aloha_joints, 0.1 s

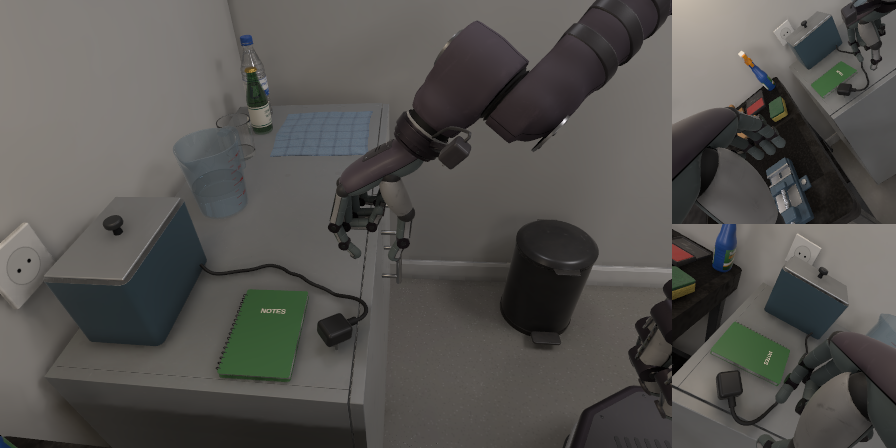R joints -14 39 8 93 -64 29 70, 727 -20 120, 0 16 -99, 100 -5 -1, 20, tips 15 15 139, 15 65 140, 6 35 79, -9 32 69, -22 32 62. L joints 0 -14 16 126 -36 40 33, 477 226 270, 0 0 -100, -100 0 0, 114, tips 15 24 137, 21 -109 141, 4 -109 141, -13 -110 136, -28 -111 118. Torso joints 480. Camera 690 386 501, 16 -76 -63, -99 -13 -9
[-0.009, -0.248, 0.288, 2.203, -0.626, 0.707, 0.576, 1.00, 0.015, 0.024, 0.137, 0.021, -0.109, 0.141, 0.004, -0.109, 0.141, -0.013, -0.110, 0.136, -0.028, -0.111, 0.118, -0.245, 0.685, 0.140, 1.617, -1.112, 0.514, 1.229, 0.18, 0.015, 0.015, 0.139, 0.015, 0.065, 0.140, 0.006, 0.035, 0.079, -0.009, 0.032, 0.069, -0.022, 0.032, 0.062, 0.480]

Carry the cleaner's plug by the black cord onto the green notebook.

[-0.009, -0.248, 0.287, 2.203, -0.624, 0.708, 0.574, 1.00, 0.015, 0.024, 0.137, 0.021, -0.109, 0.141, 0.004, -0.109, 0.141, -0.013, -0.110, 0.136, -0.028, -0.111, 0.118, -0.281, 0.763, 0.060, 1.604, -1.193, 0.430, 1.339, 0.20, 0.015, 0.014, 0.139, 0.016, 0.070, 0.140, 0.006, 0.035, 0.079, -0.009, 0.032, 0.069, -0.022, 0.031, 0.063, 0.480]
